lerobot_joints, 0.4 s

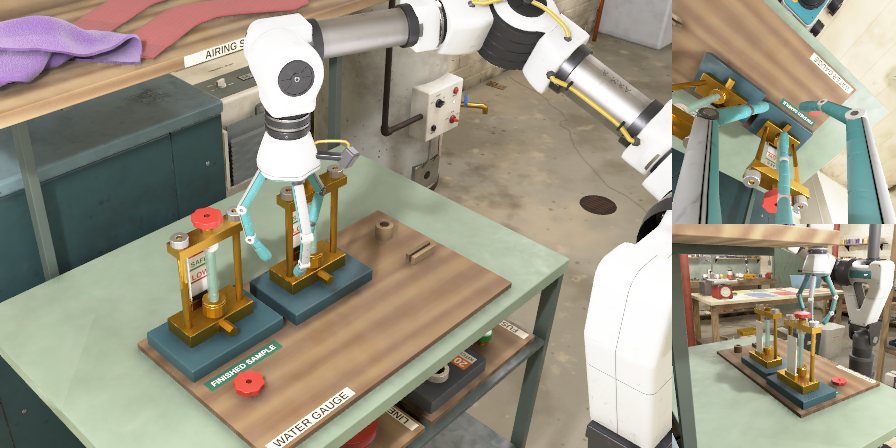R joints 118 -1 -102 70 -62 88 150, 489 178 193, 0 0 -100, -14 99 0, 54, tips 0 -33 200, 29 17 199, -29 17 199. Torso joints 335. Base. Camera -220 805 889, 58 -59 -56, -70 -71 2
{"j1.pos": 118.2, "j2.pos": -1.2, "j3.pos": -102.0, "j4.pos": 69.6, "j5.pos": -62.1, "j6.pos": 88.3, "j7.pos": 149.6, "grip.pos": 31, "thumb_x.pos": 0.0, "thumb_y.pos": -33.1, "thumb_z.pos": 199.6, "index_x.pos": 28.6, "index_y.pos": 16.6, "index_z.pos": 199.1, "middle_x.pos": -28.7, "middle_y.pos": 16.9, "middle_z.pos": 199.3, "t1.pos": 335.2, "forward.pos": 0.0, "left.pos": 0.0, "turn_left.pos": 0.0}

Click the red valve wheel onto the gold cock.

{"j1.pos": 112.1, "j2.pos": -13.7, "j3.pos": -104.1, "j4.pos": 60.9, "j5.pos": -64.8, "j6.pos": 83.5, "j7.pos": 145.5, "grip.pos": 31, "thumb_x.pos": 0.0, "thumb_y.pos": -33.1, "thumb_z.pos": 199.5, "index_x.pos": 28.8, "index_y.pos": 16.6, "index_z.pos": 199.1, "middle_x.pos": -28.8, "middle_y.pos": 17.1, "middle_z.pos": 199.2, "t1.pos": 335.2, "forward.pos": 0.1, "left.pos": -0.2, "turn_left.pos": 0.0}
